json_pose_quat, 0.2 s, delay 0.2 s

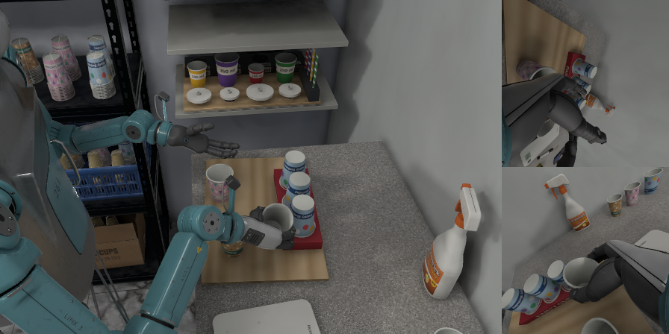R 541 -124 1056, 56 67 -49, 58 -74 -34, 56, tips 15 12 125, 21 84 126, 4 84 126. L 488 107 1135, 60 -67 43, -58 0 81, 88, tips 15 5 124, 21 -98 125, 4 -98 125. Base. Camera 263 -729 1812, 25 70 -67, 94 -33 1
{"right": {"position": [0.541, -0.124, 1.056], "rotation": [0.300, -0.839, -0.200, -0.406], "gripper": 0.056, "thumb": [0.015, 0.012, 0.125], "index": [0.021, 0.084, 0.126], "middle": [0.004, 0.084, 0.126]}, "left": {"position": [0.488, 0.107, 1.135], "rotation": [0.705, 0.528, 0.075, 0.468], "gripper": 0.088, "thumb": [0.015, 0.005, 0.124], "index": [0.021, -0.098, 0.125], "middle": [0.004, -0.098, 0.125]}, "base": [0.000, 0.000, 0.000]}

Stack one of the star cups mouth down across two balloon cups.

{"right": {"position": [0.526, -0.095, 1.085], "rotation": [0.428, -0.781, -0.134, -0.434], "gripper": 0.041, "thumb": [0.016, 0.017, 0.125], "index": [0.021, 0.080, 0.126], "middle": [0.004, 0.080, 0.125]}}
